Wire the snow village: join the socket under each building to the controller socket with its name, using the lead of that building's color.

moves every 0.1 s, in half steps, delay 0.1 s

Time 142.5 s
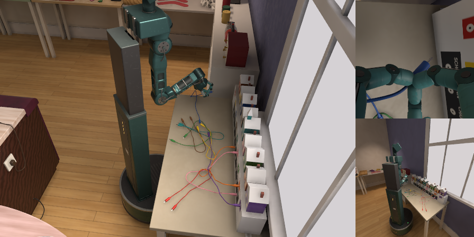C542 R561788632556580518565471429001t500490638i505503634m491505638e482758587

R568576449499546492500
R577566459500556481500
R579552471500548479500
R578540482500528485500
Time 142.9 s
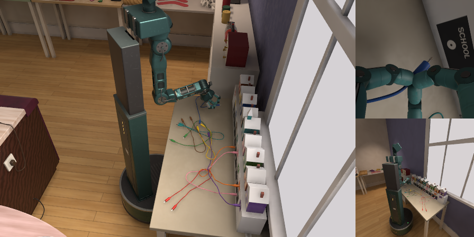C542 R577806619563577497535468412001t500490638i505503634m491505638e484758588

R568526491499512492500
R557518495
R533508498
R513502500t500509494i493496495m511493491
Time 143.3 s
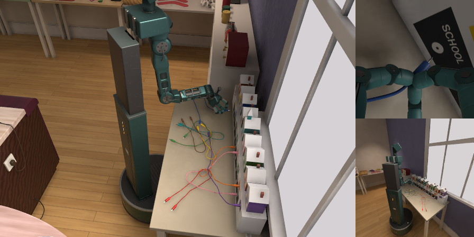C542 R590811617567574491526466409001t500490638i505503634m491505638e493757590

hold
hold
hold
R509500503502502506500
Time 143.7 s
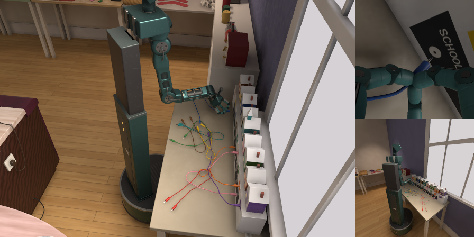C542 R590811617567574492526466409001t500490638i505503635m491505638e493757590

R518500503501504510500
R519500500501504508500
R512504498
R508504498
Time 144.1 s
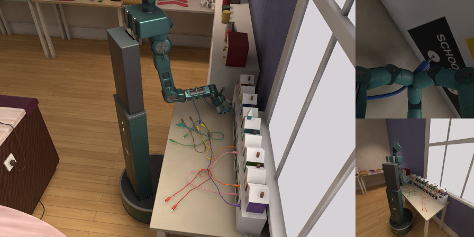C542 R593811617563577491526468409001t500490638i505503635m491505638e497756591

R507504496
R507502496
R508498499
R509496501
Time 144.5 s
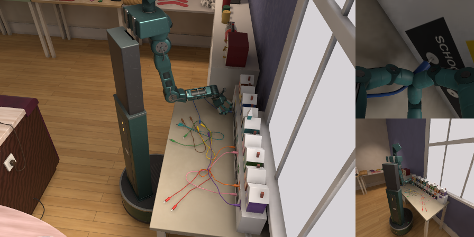C542 R595812616563577491526468409001t500490638i505503635m491505638e499756591

R508498499
Rt500510493i492495494m513493490
R504500499t500509493i493496495m511493491
Ri492496494m512493490
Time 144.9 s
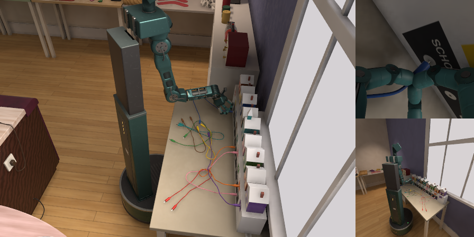C542 R596812616563577491526468409001t500490638i505503635m491505638e500756591

Rt500511492i491495493m513492489
Rt500512491i490494492m514492488
R502500499499500498500t500514489i488493489m517490485
R506500500499500490500t500516488i485491487m519489482
R510498499498498480500t500516487i485491486m520489481
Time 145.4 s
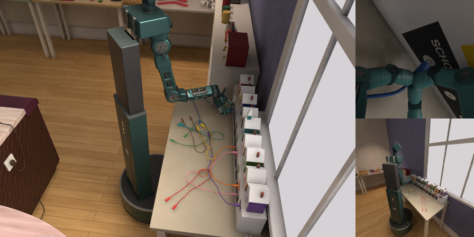C542 R596812616563577491525468409001t500490638i505503635m491505638e499756591

R514498498496496474500
R520494496496496474500
R526492496498498482500
R532490496
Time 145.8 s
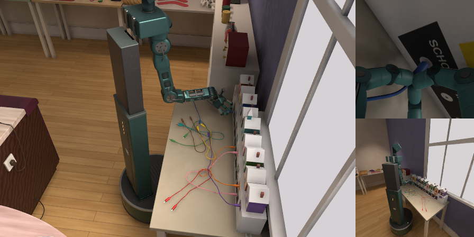C542 R597811616573567490522463410001t500490638i505503634m491505638e496757590

R537486497
R542484495
R544484494
R541486496
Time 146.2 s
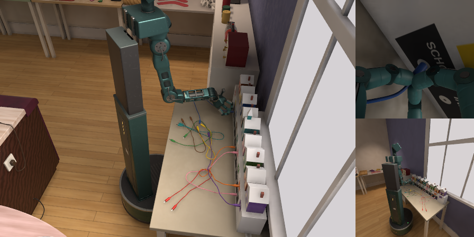C542 R598812616574567491523463410001t500490637i504502634m490506638e497757591

R522492497
R504498501
R503498501
R503498501
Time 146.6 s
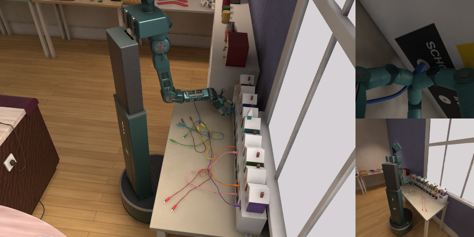C542 R598811616575565491522462410001t500490638i504502634m491505638e495757590

hold
hold
R502498499t500514489i488493489m518489483
R501498502t500506493i497498495m509495490
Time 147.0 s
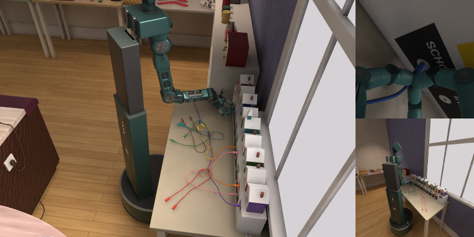C542 R598812616576565490521462410001t500490638i504502634m491505638e495757590

Rt500495498i508505501m498501497
R498496501t500491500i512507503m493504499
R496492501t500491500m492504499
R492488501i507504502
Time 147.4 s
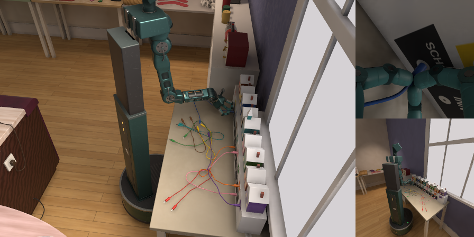C542 R598811616576564491521462410009t500486636i509505634m489507636e494757590

R486480502t500499500
R478468503500502500500m500500501
R459456503497510505500
R440444502495520510500
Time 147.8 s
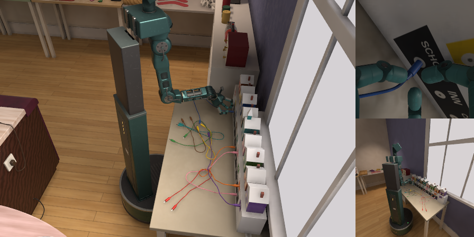C542 R595807617576564490521462410022t500481637i516509636m483510636e491757590

R427428502494530514500
R422418499495536518500
R427420496496540520500
R437430495497542522500
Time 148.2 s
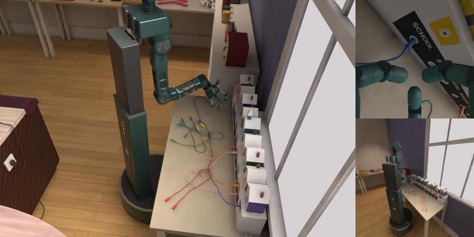C542 R579791616564572473505460408021t500481637i516509636m484509637e485758588

R457450497496538520500
R472470498497530518500
R487486500499518511500
hold
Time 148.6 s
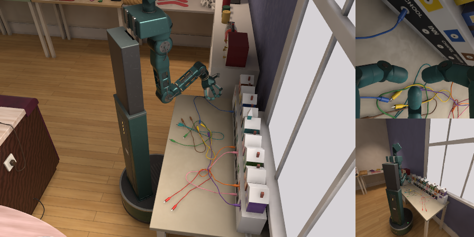C542 R570782615546578458489458410021t500481637i516509636m484509637e491757592

R500500500
hold
hold
hold
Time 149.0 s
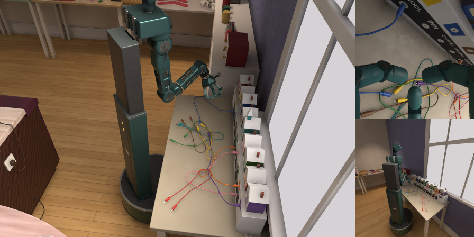C542 R570782615545578458488458410021t500481637i516509636m484509637e491757592

R500504500
R500514500e500516500
R500530500e500532500
R500546500e499544498
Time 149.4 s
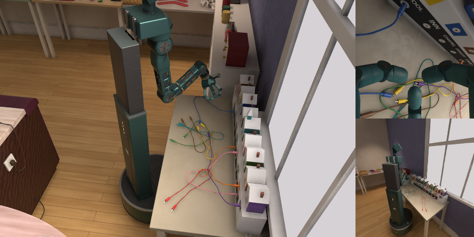C542 R570784615545578458488458410021t500481637i516509636m484509637e491758592

R500556500e495544497
R500552500e497544497
R500544500e500544500
R500540500e501544502
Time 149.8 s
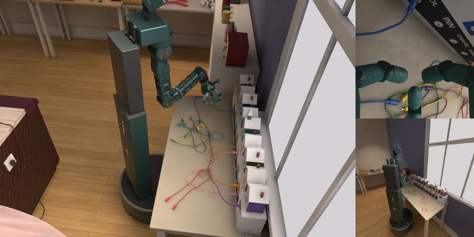C542 R570796615545578458488458410021t500481637i516509636m484509637e490769592

R500542500e500544500
R500542500e500544500
R500542500e500544500
R500534500e503544503
